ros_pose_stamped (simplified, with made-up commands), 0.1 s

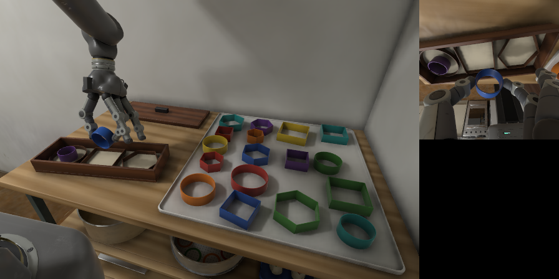R 511 167 115, -40 -2 -92, -8 -100 6, 56, tips 0 -41 176, 30 103 172, 0 38 178, -30 103 173. Base. Camera 15 -272 458, 82 21 -53, 24 -97 -2
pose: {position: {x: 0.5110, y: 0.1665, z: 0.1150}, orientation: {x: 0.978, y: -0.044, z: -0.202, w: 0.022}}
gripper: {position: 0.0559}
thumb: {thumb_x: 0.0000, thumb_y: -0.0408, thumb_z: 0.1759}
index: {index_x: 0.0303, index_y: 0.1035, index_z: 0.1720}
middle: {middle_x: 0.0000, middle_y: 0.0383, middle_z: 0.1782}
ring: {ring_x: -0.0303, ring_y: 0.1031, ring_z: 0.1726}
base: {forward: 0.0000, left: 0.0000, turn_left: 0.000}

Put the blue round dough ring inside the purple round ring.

pose: {position: {x: 0.5302, y: 0.1591, z: 0.1213}, orientation: {x: 0.990, y: -0.043, z: -0.128, w: 0.028}}
gripper: {position: 0.0410}
thumb: {thumb_x: 0.0000, thumb_y: -0.0358, thumb_z: 0.1752}
index: {index_x: 0.0303, index_y: 0.1034, index_z: 0.1720}
middle: {middle_x: 0.0000, middle_y: 0.0316, middle_z: 0.1772}
ring: {ring_x: -0.0303, ring_y: 0.1030, ring_z: 0.1727}
base: {forward: -0.0001, left: 0.0000, turn_left: 0.000}
